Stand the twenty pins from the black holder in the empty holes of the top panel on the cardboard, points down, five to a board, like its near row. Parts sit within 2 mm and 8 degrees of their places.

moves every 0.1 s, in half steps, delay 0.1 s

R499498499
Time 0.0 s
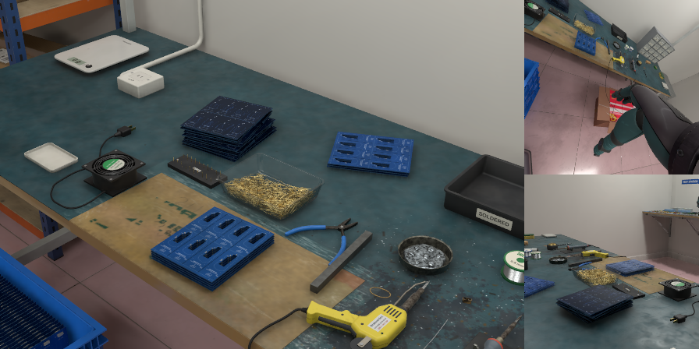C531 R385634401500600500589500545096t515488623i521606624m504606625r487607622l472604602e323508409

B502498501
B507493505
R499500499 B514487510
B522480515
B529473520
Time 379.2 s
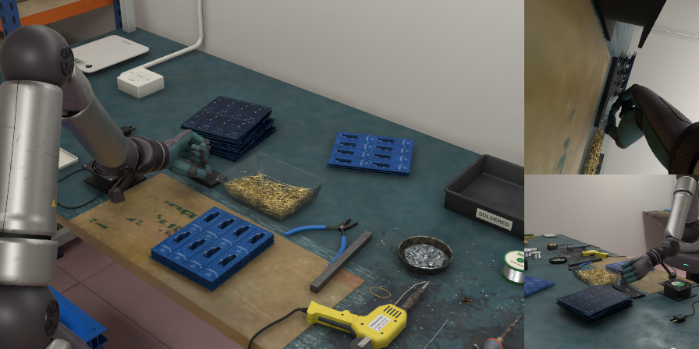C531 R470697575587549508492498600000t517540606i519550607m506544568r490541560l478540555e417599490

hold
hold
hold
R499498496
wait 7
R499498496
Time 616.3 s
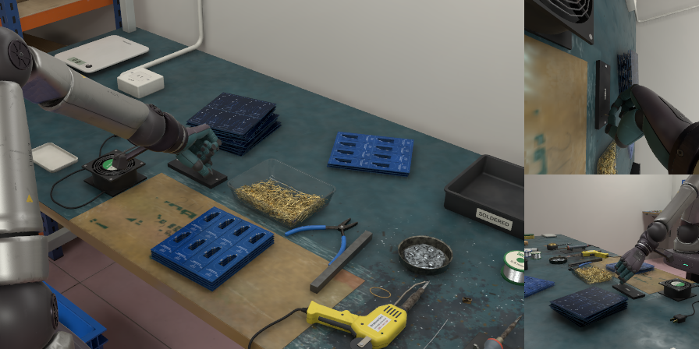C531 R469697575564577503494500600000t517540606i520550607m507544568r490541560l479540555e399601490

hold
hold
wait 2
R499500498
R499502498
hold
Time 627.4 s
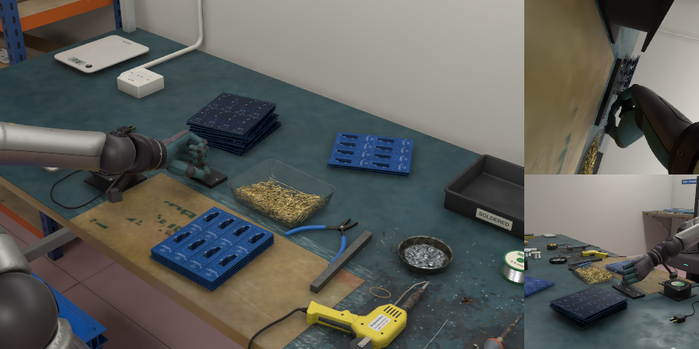C531 R469697575588547505492504600000t518540606i520550607m507544568r490541560l479540555e362633497

hold
R501500497
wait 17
R499500498
R499500496
hold
hold
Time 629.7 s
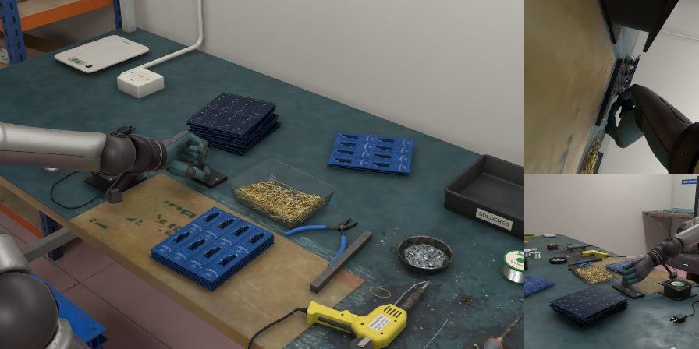C531 R469697575588547505492504600000t518540606i520550607m507544568r490541560l479540555e361634498

hold
hold
hold
hold
hold
Rr500501499l500500499
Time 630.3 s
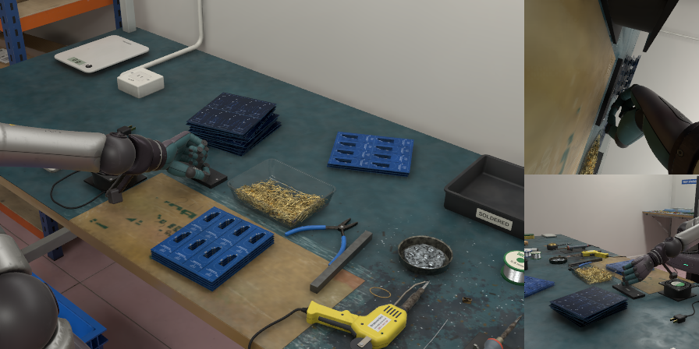C531 R469697575588547505492504600000t518540606i520550608m507544567r490542560l478540554e361634497

Rm500500499
Rt501503498i500498498r499501498l500500498
Rt501502499i500498499r499500499l500500499
Ri500499499
Rm500500501r500500501l501500501
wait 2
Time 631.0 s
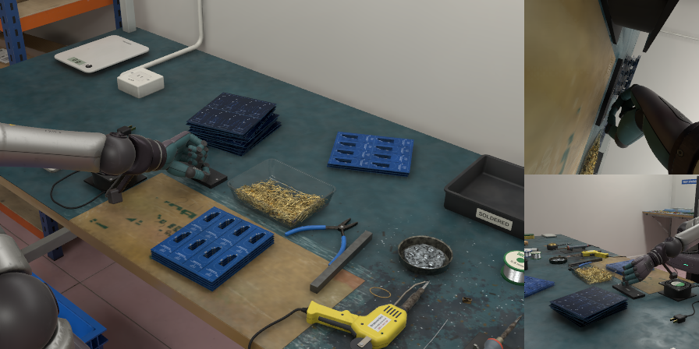C531 R469697575588547505492504600000t518540606i519550607m507544568r490542560l479540554e361634497

R499500498
hold
Rr500500501
hold
Rl500500501
Rm499500501
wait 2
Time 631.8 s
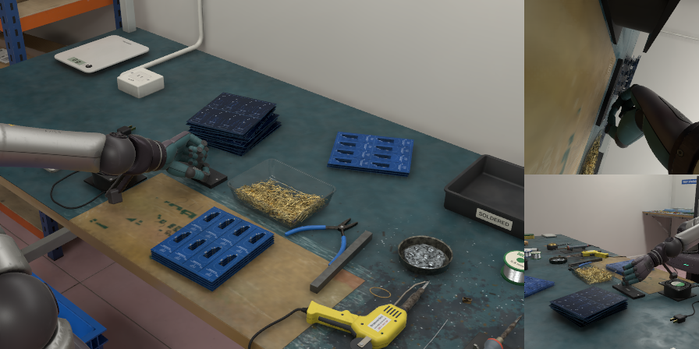C531 R469697575588547505492504600000t518540606i519550607m506544568r490541561l478540555e361634497

Rr500499500
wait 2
Rt501501499m500500501
Rr500500501
Rl501499501
Rm500500501
R499498498r500500501
Rm500500501
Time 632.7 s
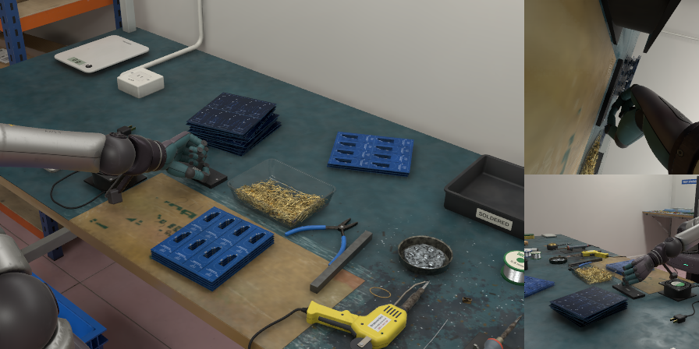C531 R469697575588547505492504600000t518540606i519550607m506543569r490541562l479539556e361634497

Rm500500501
Rl500500501
R499498496
hold
Rt500501500
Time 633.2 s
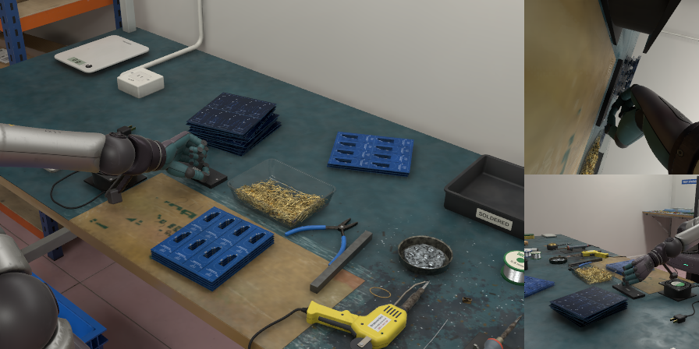C531 R468697575588547505492504600000t518540606i519550607m506543570r490541563l479539557e361634497

Rm500501501
hold
hold
hold
hold
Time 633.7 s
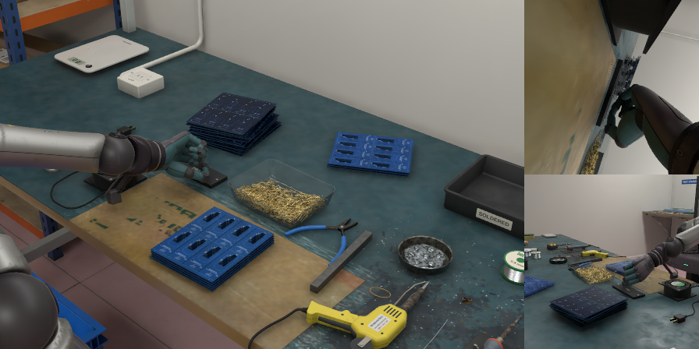C531 R468697574588547505492504600000t518540606i519551608m506544571r490541563l479539557e361634497

hold
R499498498
R497498497
hold
hold
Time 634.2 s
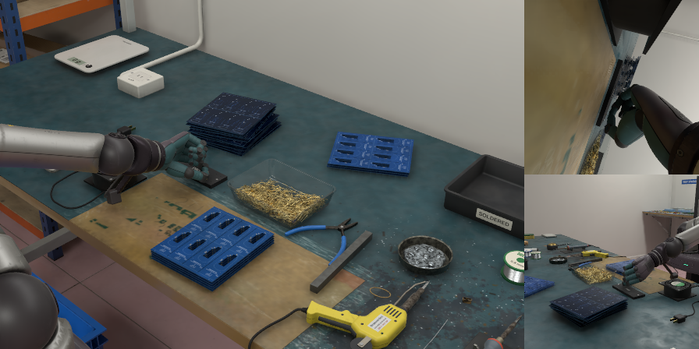C531 R468697574588547505492504600000t518540606i519551608m506544571r490541563l479539557e361634497

hold
hold
hold
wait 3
R499500496
hold
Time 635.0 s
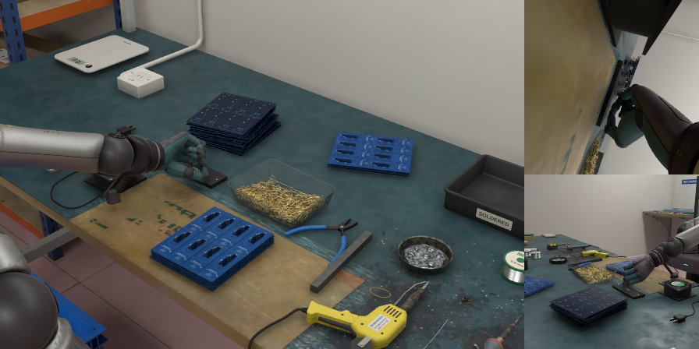C531 R468697574588547505492504600000t518540606i519551608m506544571r490541563l479539557e361634497

hold
R499498498
hold
hold
hold
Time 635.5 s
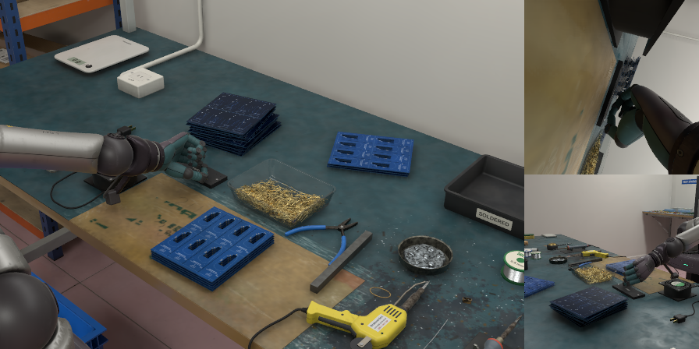C531 R468698574588547505492504600000t518540606i519551608m506544571r490541563l479539557e360634497

hold
Ri500499500
Rt500501500i500499500
Rt500498500i500502500
Rt500495500i499505500
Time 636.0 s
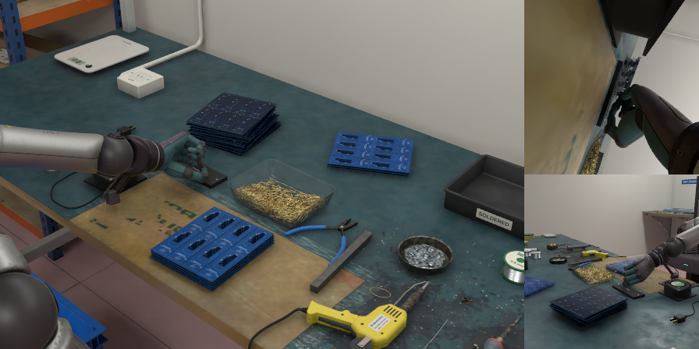C531 R468698574588547505492504600000t518540607i519551608m506544571r490541563l479539557e360634497

Rt500492501i499510500m500500501r500500501l500500501
Rt500495500m500500502r500500502
Rr500500502l500500502
Rm500500502r500500502
hold
hold
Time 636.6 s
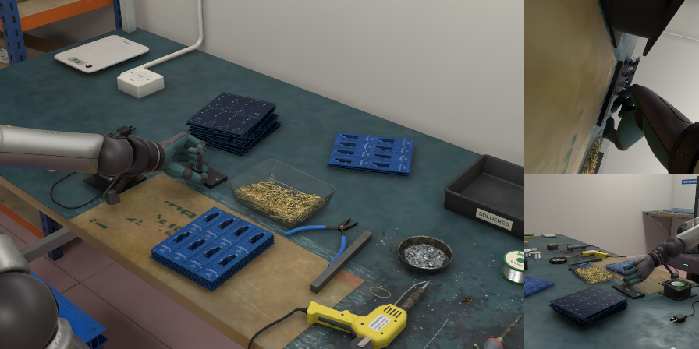C531 R468698574588547505492504600004t518533607i518561608m506544574r490541565l478539559e360634497

Rm500500501
hold
R501496497
R501490497
R501488497502506506500
R501490497503518514500
R500492500504528522500
R500492500504534526500
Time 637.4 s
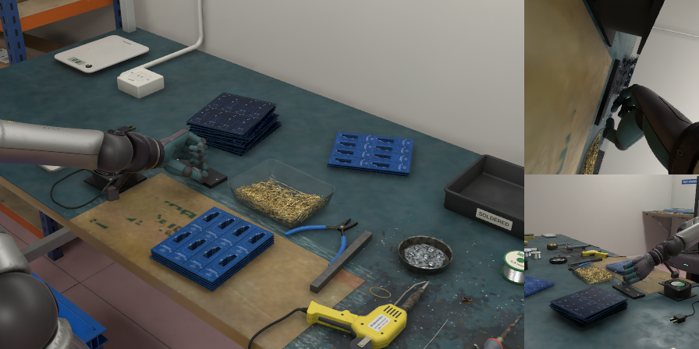C531 R468696574586551500498503600004t518533607i518561608m506544574r490541565l478539559e365627496

R500492500506534526500e571426494
R499492498507534525500
R501494497509534524500
R501494497510534526500
R502496499512536525500
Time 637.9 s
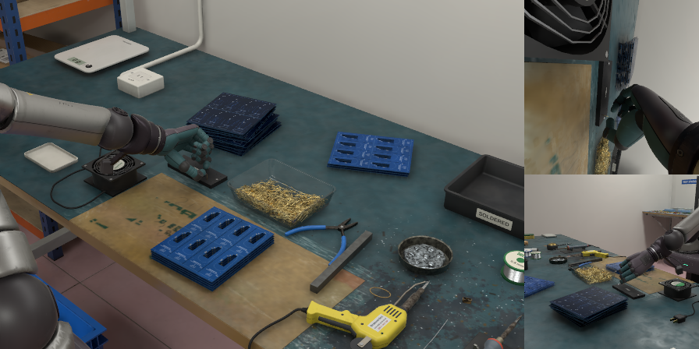C531 R467696573572567482523500597004t518533607i518561608m506544574r490541565l478539559e379614495

R502494499514534525500
R501496497513534523500
R501496497515534522500
R501498497517534521500
R503498497519534521500
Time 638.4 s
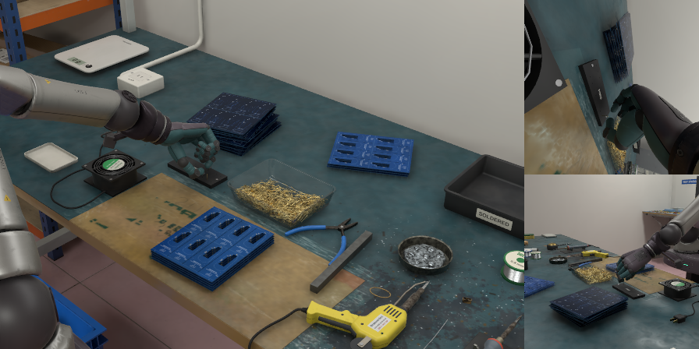C531 R467696573553581473548497588004t518533607i518561608m506544574r490541565l478539559e386611496

R503498497518534519500
R502498495520534518500
R500500496520532518500
R502500495522532517500
R503500497518526512500
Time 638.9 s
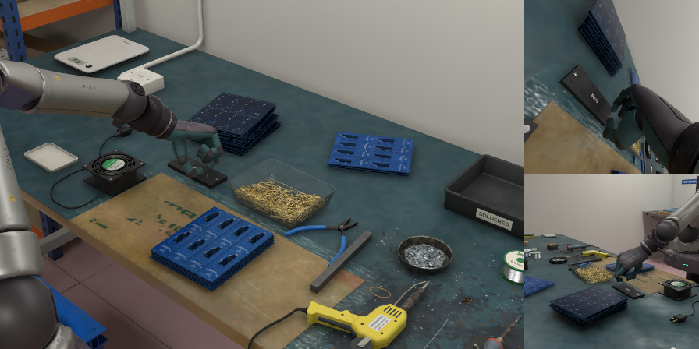C531 R466697573534591475569494572004t518533607i518561608m506544574r490541565l478539559e388611497

R503500497511516506500
hold
R501498497
hold
hold
Re510494498
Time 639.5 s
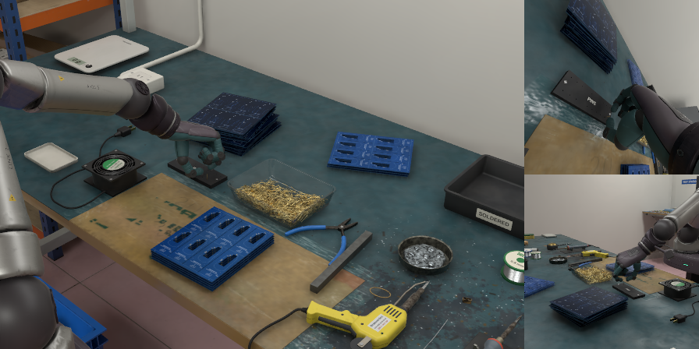C531 R467697573528594478576493565004t518533607i518561608m506544574r490541565l478539559e388611498

Re526482494
Re543474490
Re551470489
R499498498e555472487
Re557474487
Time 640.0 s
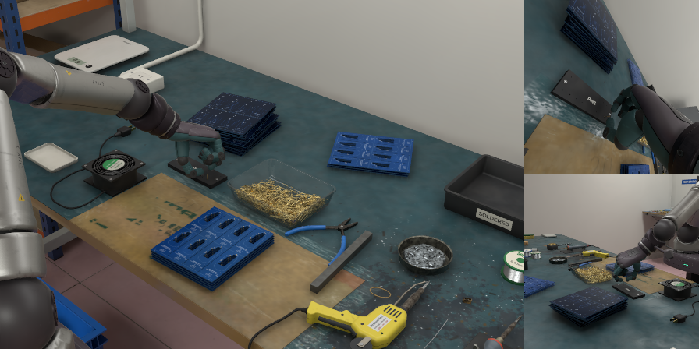C531 R467697573528594478576493565004t518533607i518561608m506544574r490541565l478539559e397606496

Re560478488
Re560480488
hold
Re526492496
hold
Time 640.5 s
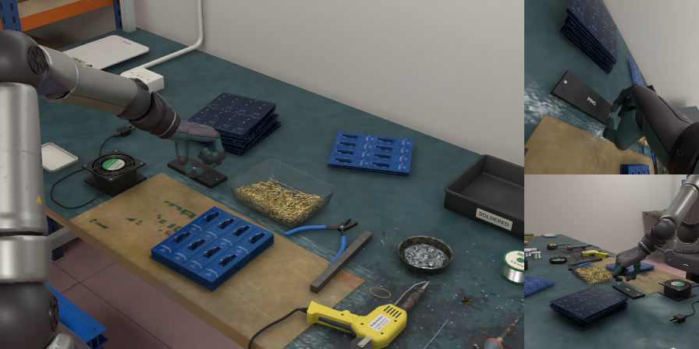C531 R467697573528594478576493565004t518533607i518561608m506544574r490541565l478539559e407602493

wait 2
R499498498
hold
R501502497
R501508497
R500510496
hold
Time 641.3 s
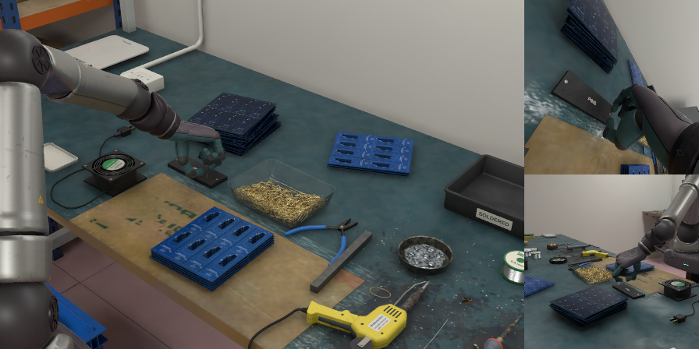C531 R467698573528594478576493565004t518533607i518561608m506544574r490541565l478539559e408603494

hold
R501498497
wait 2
Rt499505500i500495500
hold
Ri501495500
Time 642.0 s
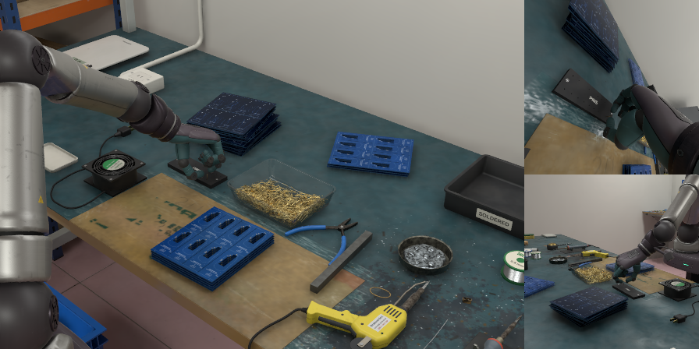C531 R467698573528594478576493565000t517536607i518558608m506544574r490541565l478539559e408603494

Ri501494500
hold
Rt500501500i500496499
Rt500503500
Rt500504500
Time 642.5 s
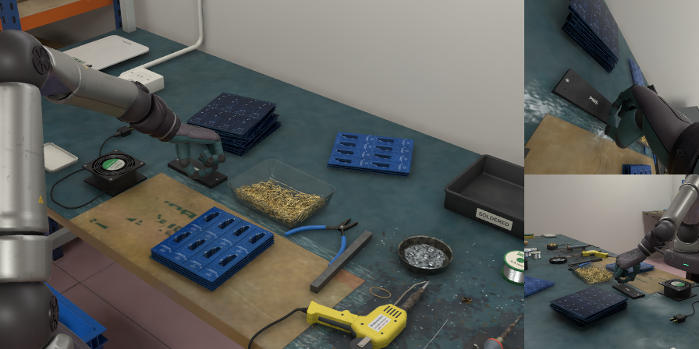C531 R467698573528594478576493565000t517539607i519552608m506544574r490541565l478539559e408603494

Rt500505500
Rt501502498i501497498m500500499
Ri501496498m500500497r500500498l501500498
Rt502506495i502492495r500500497
Rt502512492i502487492m500500497l501500497
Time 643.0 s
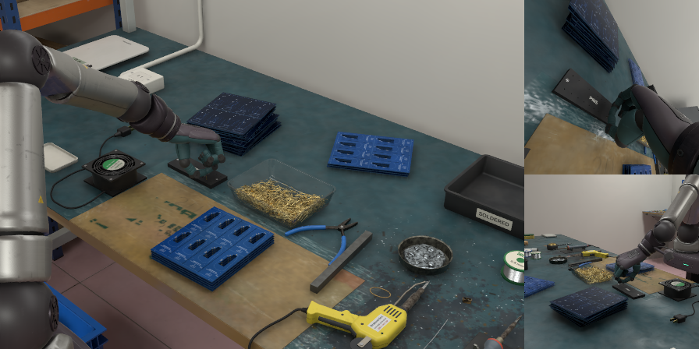C531 R467698573528594478576493565000t518540606i521551608m507544572r490541564l479539558e408603494

Rt502516491i502485490m500500497r500500497
R499496498t502515490m500500497r500500497l500500498
R499494498i502485489m500500497l500500498
R499492498t503516490m500500497r500500497l500501498
R501492497m500500497l500501498
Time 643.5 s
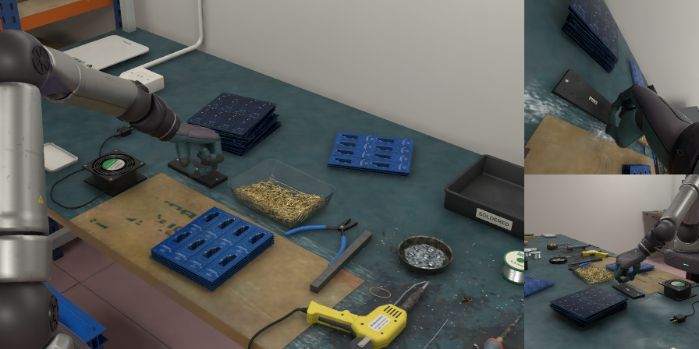C531 R467698573528594478576493565000t517540606i519551608m507544567r490541560l479540554e408602494

hold
Rm500500497r500501498l500501498
hold
hold
R499496498m500501499r499501499l500501499
R499494498
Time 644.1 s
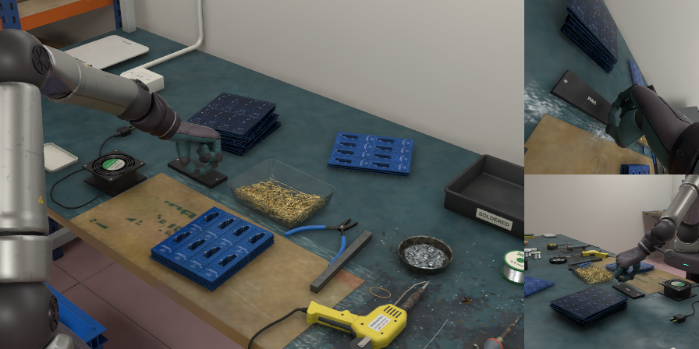C531 R467697573528594478576493565000t517540607i519551608m507544563r490542557l478541552e408602493

R499492498
R499490498
R499488498
R501484497
R500478496
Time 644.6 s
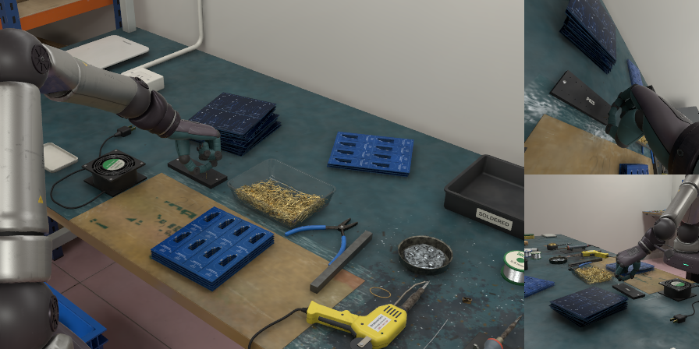C531 R467696573528594478576493565000t517540607i519551608m507545563r490542556l478542551e408601492

R502472493
R503458480499498503500
R505448462
R510446432499498503500
R512458403499498503500
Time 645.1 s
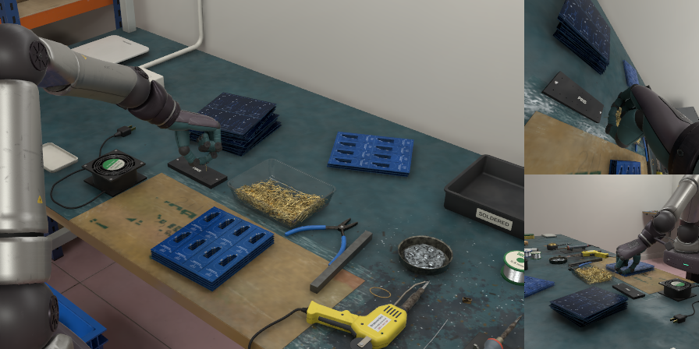C531 R467688569527594478575494565000t517540607i519551608m507545563r490542556l478542551e409595485

R516478385
R513500379499496503500
R513522394
R509536417496498501500
R508538448496498501500
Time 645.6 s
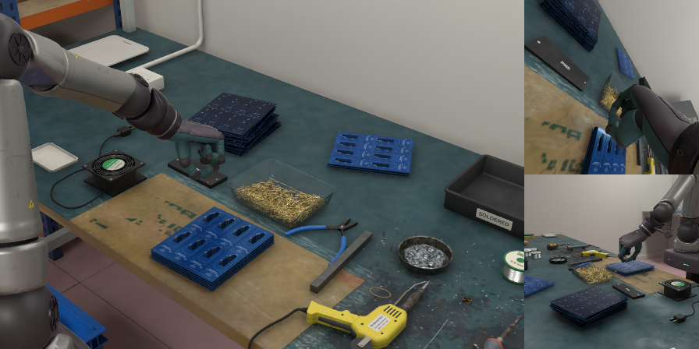C531 R470686546526594478574495567000t517540607i519551608m507545563r490542556l478542551e409587469

R504532473
R502520489
hold
hold
hold
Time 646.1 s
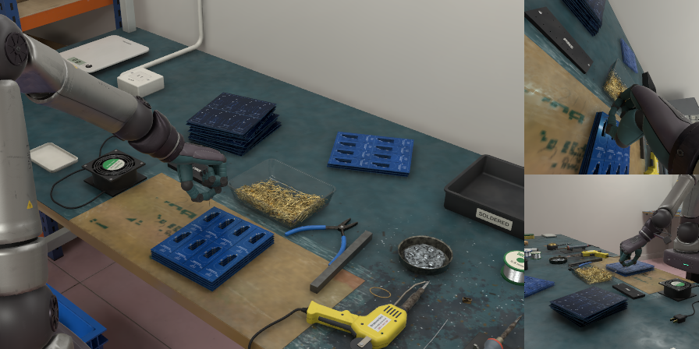C531 R471692541526594477574497568000t517540607i519551608m507545563r490542556l478542551e409587470

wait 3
R496498484497500497500
R492500473493500492500
R491500465492500490500
R492502469492500490500
R495504476
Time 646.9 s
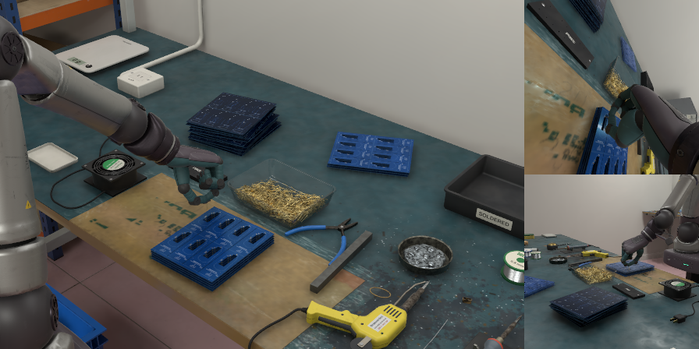C531 R470692537530592473573496568000t517540607i519551608m507545563r490542556l478542551e407587468

R497504486497500497500
R497504493
R499502496
R499504498
R501504497
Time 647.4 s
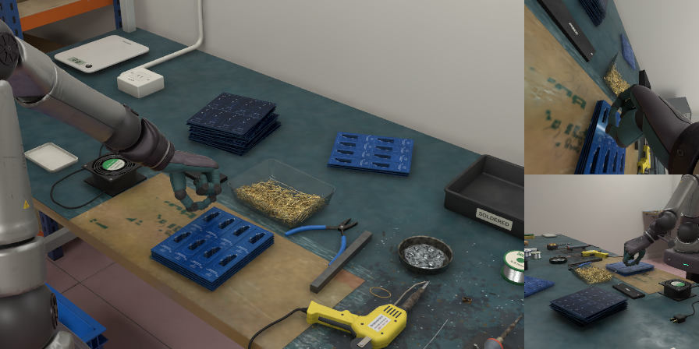C531 R469693535531591472573496568000t517540607i519551608m507545563r490542556l478542551e407587468

hold
hold
hold
hold
hold
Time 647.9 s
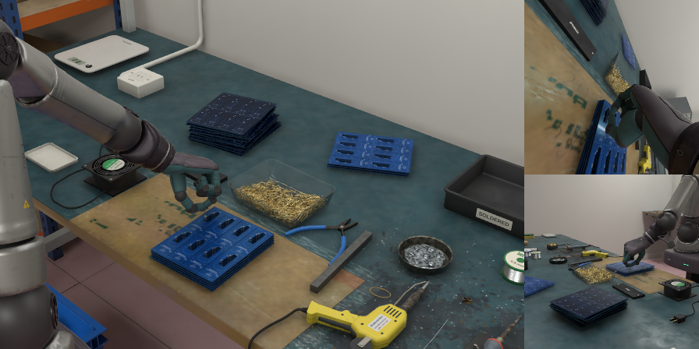C531 R469693535531591472573496568000t517540607i519551608m507545563r490542556l478542551e406587469

hold
R499500498
R501502497
R501506497
R501506497
hold
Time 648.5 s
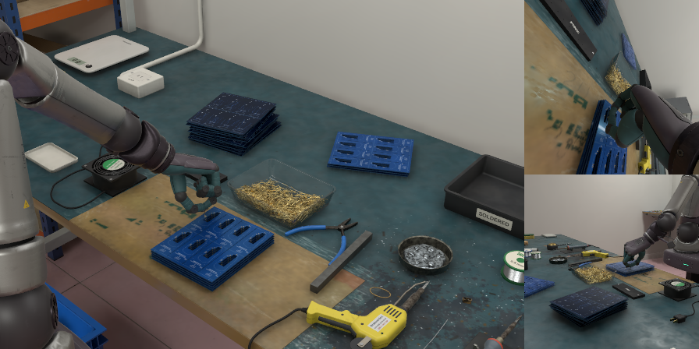C531 R469694535531591472573496568000t517540607i519551608m507545563r490542556l478542551e406587470

hold
hold
hold
hold
Rt501508495i501492494
R499500498t500500499i500499500
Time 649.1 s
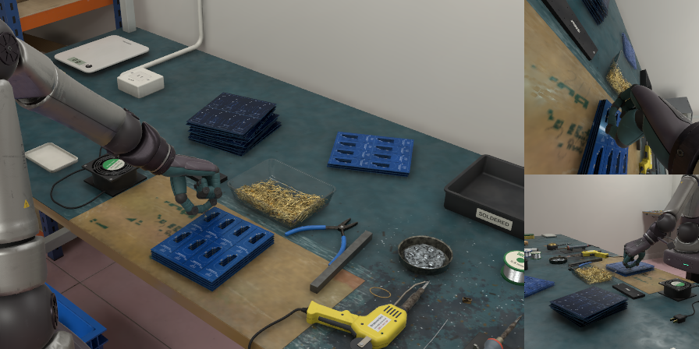C531 R469695535531591472573496568000t517540607i520551608m507545563r490542556l478542551e406587470

Rt500498500i500502500
Rt500494500i499505500m500500501r500500501l500500501
Rt500494500i498510500m500499505r500500502l501498503
Rt501495500i498508500m500500506r500498506l501497504
Rm500500506r500499504l500499504
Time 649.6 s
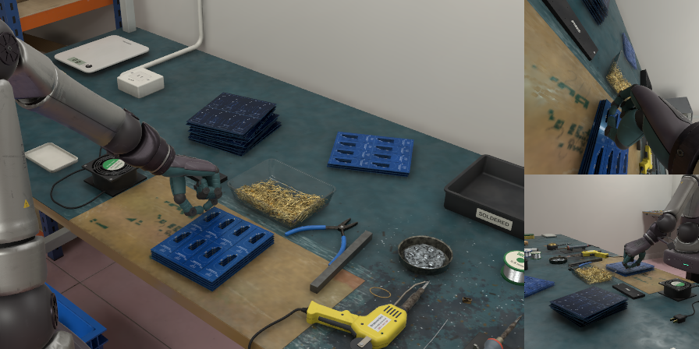C531 R469695535531591472573496568002t517534606i519558608m507544566r490542558l478541553e406587470

Rm500500506l500500503
Rr500500502l500500503
R501500497m500499503
R501496497r500500502
R501490497m500500501r500500502l501500501
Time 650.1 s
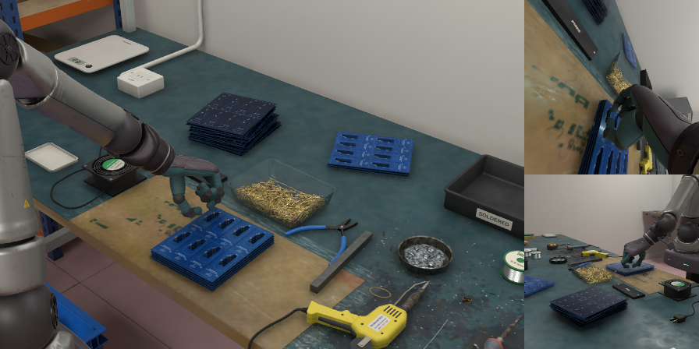C531 R469695535531591472573496568004t518533606i518561608m507544573r490541563l478540558e406588470

R501484497r500500502l501500501
R503482497503498503500r500500502
R510478492507492508500
R524472484512486515500
R531470481515484518500
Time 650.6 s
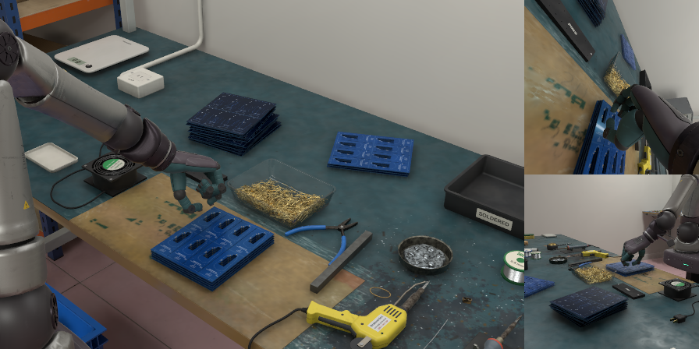C531 R470692534530592475572496570005t518533606i518561608m507544574r490541566l479540559e409585464

R531476481515488516500
R521484488511492511500
hold
R505496496503498501500
hold
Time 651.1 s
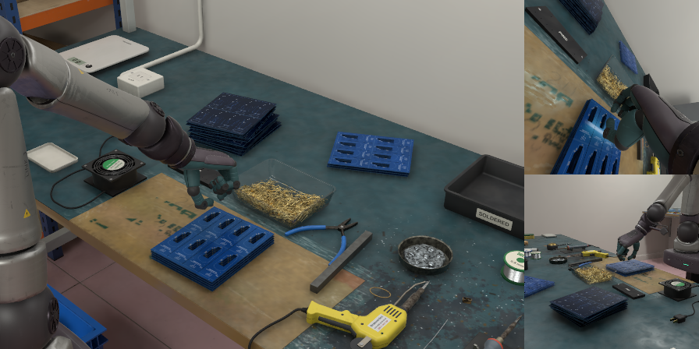C531 R475688532523596484567497575005t518533606i518561608m507544574r490541566l479540559e413583458

hold
hold
R501496497501496502500t499488500i499512499
R501494497499490503500t497480506i497523507
R503490497500482504500t498480514i497529517
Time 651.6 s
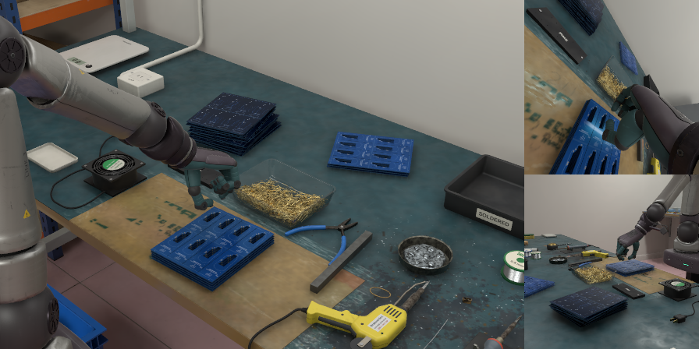C531 R475688532522596485565497576021t517522608i517572610m507544574r490541566l479540559e413583457

R503488497498474507500t498474516i498526515
R507486497499466509500t500480511
R510484498500460511500t501488504
R515484499500458511500t500496500
R518486497500456511500
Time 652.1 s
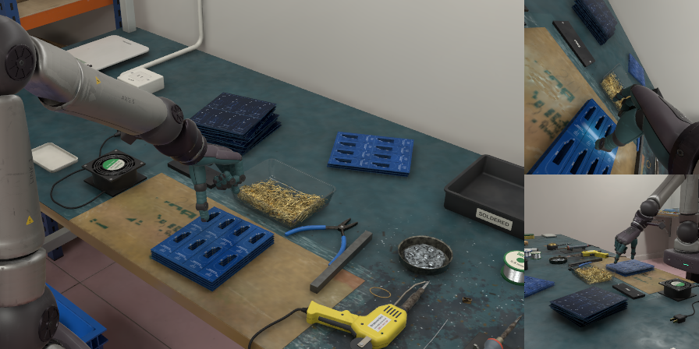C531 R476685532519597489544502590060t516496624i515598625m507544574r490541566l479540559e419582451

R519488499498456511500t499499500
R521490498498454511500
R520492501500454511500
R522494500500454511500
R522496500501456513500
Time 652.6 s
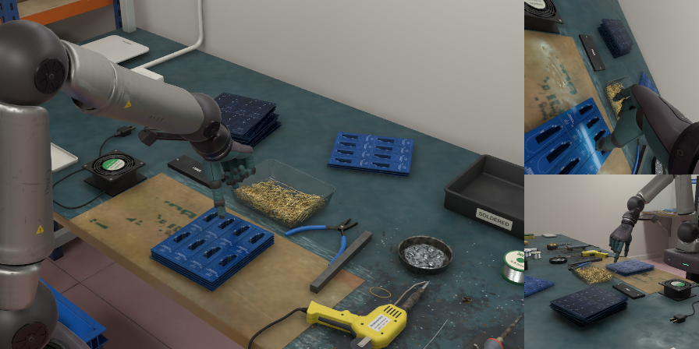C531 R481683533514599493509506599061t515495624i515598625m507544574r490541566l479540559e430583448

R522498500501456513500
R522498500501456513500
R522498500500456511500
R521500498498456511500
R519502499498456511500
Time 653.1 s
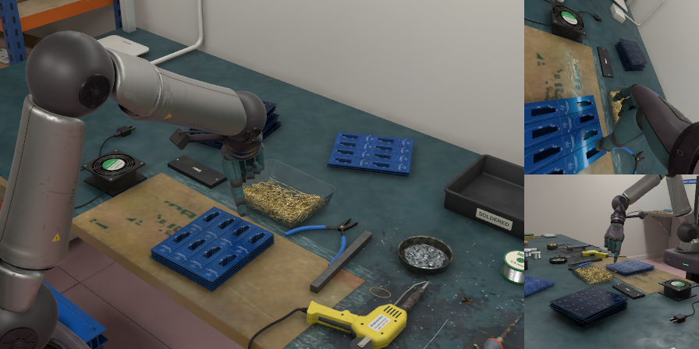C531 R485683534507600496478505597061t515495624i515598625m507544574r490541566l479540559e443587448

R520504501498456511500
R520506501500456511500
R520508501500456511500
R519508499498456511500
R517510500498456511500
